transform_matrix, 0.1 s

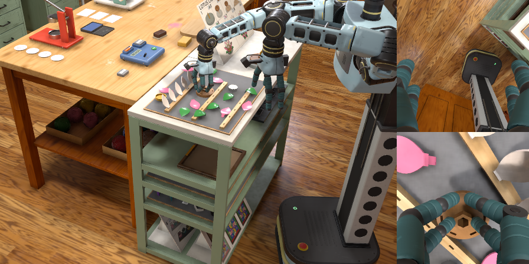R 625 -162 897, 7 3 -100, 47 -88 0, 4, tips 19 -11 129, 19 9 128, -19 18 131, -19 -18 131. L 431 350 1189, 0 0 -100, 24 -97 0, 112, tips 19 66 131, 19 -66 131, -19 -66 131, -19 66 131. Base. Camera 632 1559 1918, 0 -81 -59, -100 -2 3
right matrix: 0.879 0.472 0.067 0.625 0.471 -0.881 0.033 -0.162 0.075 0.003 -0.997 0.897; gripper: 0.004; thumb: 0.019 -0.011 0.129; index: 0.019 0.009 0.128; middle: -0.019 0.018 0.131; ring: -0.019 -0.018 0.131
left matrix: 0.970 0.244 0.000 0.431 0.244 -0.970 -0.004 0.350 -0.001 0.004 -1.000 1.189; gripper: 0.112; thumb: 0.019 0.066 0.131; index: 0.019 -0.066 0.131; middle: -0.019 -0.066 0.131; ring: -0.019 0.066 0.131
base: 0.000 0.000 0.000

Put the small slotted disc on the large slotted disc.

right gripper: 0.016; thumb: 0.019 -0.016 0.131; index: 0.019 0.016 0.131; middle: -0.019 0.016 0.131; ring: -0.019 -0.016 0.131
